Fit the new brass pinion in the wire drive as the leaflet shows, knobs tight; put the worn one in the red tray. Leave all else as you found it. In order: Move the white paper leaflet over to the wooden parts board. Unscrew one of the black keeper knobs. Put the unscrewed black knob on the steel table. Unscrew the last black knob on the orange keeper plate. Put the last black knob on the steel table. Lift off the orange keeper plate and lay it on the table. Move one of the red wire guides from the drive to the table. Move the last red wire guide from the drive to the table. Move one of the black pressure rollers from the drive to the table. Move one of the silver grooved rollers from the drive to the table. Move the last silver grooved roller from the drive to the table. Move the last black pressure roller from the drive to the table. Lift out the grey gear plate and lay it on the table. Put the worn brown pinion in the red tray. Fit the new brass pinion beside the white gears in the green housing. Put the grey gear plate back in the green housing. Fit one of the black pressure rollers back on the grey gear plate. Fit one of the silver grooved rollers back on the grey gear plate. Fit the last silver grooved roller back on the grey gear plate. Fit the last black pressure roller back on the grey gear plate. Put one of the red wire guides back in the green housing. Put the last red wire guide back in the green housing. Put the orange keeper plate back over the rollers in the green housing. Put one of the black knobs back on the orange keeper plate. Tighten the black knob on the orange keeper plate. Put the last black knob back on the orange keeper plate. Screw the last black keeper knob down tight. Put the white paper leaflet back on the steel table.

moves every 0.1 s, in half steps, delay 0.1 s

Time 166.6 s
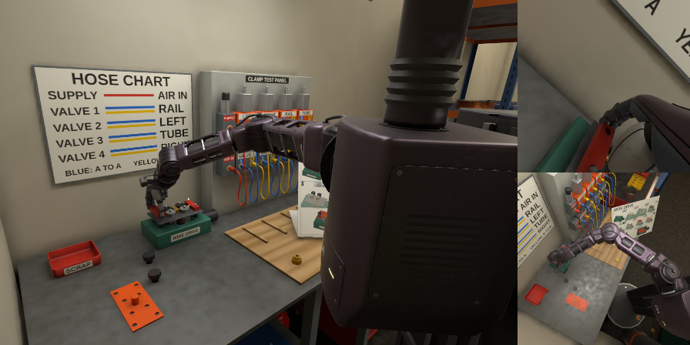C517 R424596457500600500433500574064t513501605i520577606m505577605r492534552l483533547e504531439

R503464498e511482504
R509466486r500500498l500500498e515482506
R518472467e519488508
R531484445r500501498l500501498e527492513
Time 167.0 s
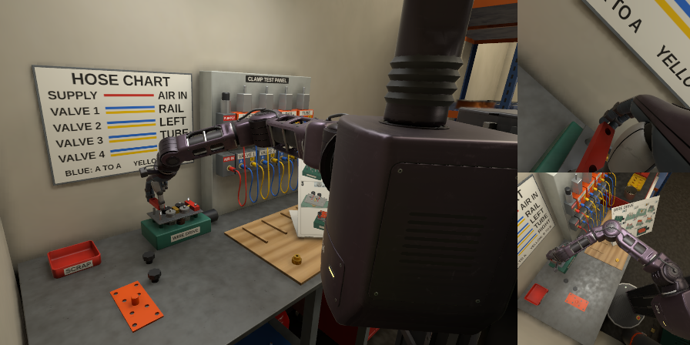C517 R425590455500600500433500574064t513501605i520577606m505577605r492534550l482533545e506528440

R544494425
R552508409
R556524404
R556542404t501510500i499496500r500501499l500501499
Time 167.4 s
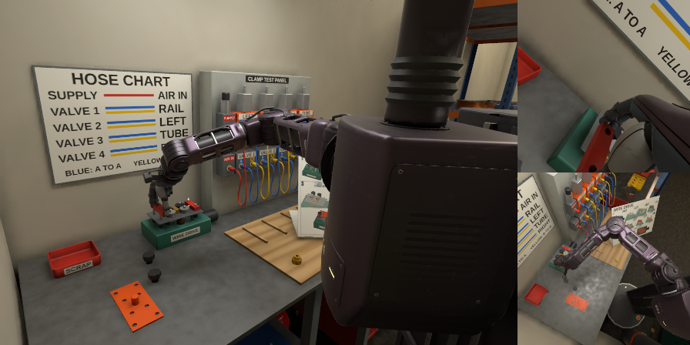C517 R433590440500600500433500574064t513501605i520577606m505577605r492535548l482534543e512528443

R552558406499498498500
R545568417
R539576431e477526490
R529576451e477524490
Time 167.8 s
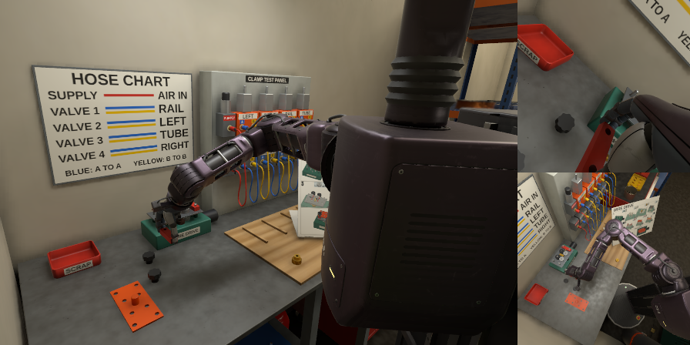C517 R443601423500600500433500574064t513501605i519577605m505577605r492535547l482535542e511531443

R517572470e476524488
R509562486
R504548495
R500534497
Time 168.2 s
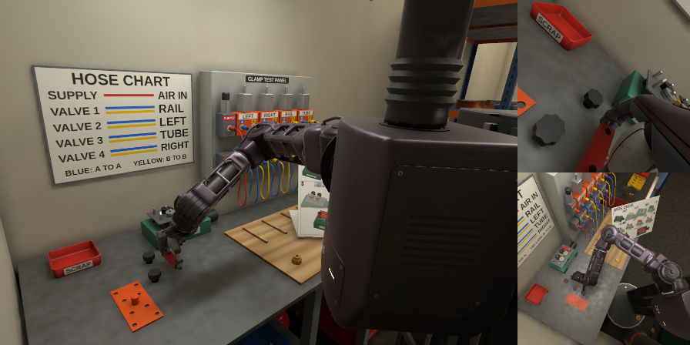C517 R446615418500600500433500574064t514501605i519577605m505577605r492535547l482535542e507536440

R500524497
R500514497
R502506499
hold
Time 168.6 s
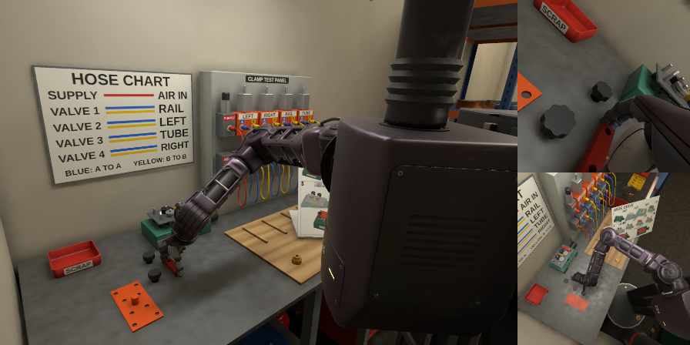C517 R446620418501600500433500574064t514501605i519577605m505577605r492535547l482535542e505539439

hold
hold
R500498497501498502500t500508501i500497501m500495500r500501500
R500498497501496502500t500503500i500499500m500498500r500501500
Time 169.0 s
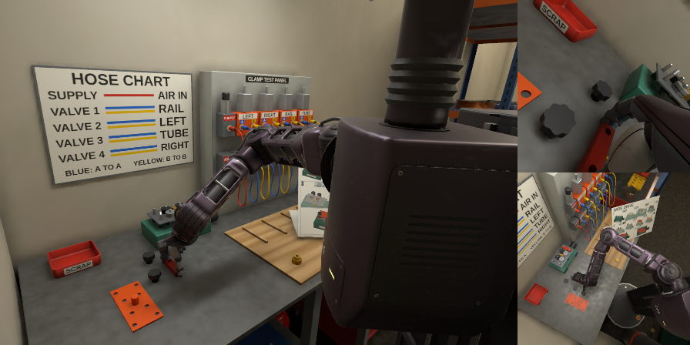C517 R446620418500600500432500574064t514501605i519577605m505577605r492535547l482535542e505539439

Rt500499500i500501500m500501500r500499500
R502496499t500497500i500503500m500503500r500499500
R500484497t500495500i500505500m500505500
R500464500t500494500i500506500m500507500r500499503l501498502
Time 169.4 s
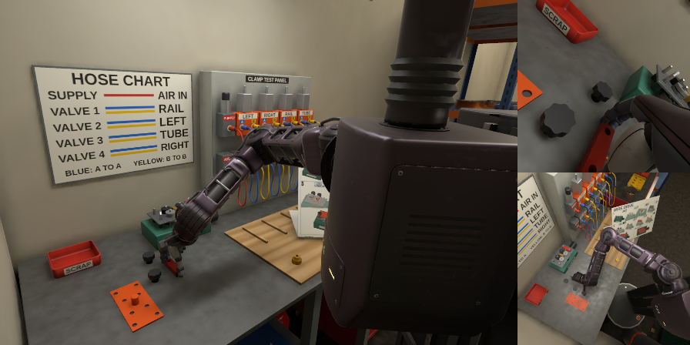C517 R446619418500600500431500573069t513498604i520580606m505579605r492535547l482535542e505539439

R499442506t499497500m500505500l500498505
R502426519r500499506l500499504
R503424540l500500502
R503430565500502500500l501500503
